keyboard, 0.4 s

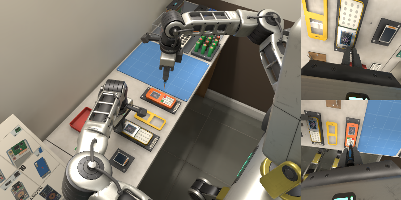R 75 592 577, -1 100 0, 16 0 99, 16. L -88 719 427, 0 100 0, -51 0 -86, 7. Base. Camera 759, 2 79 61, 100 -3 0

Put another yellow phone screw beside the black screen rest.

R> x16 L> d1 f6 k1 q1 j1
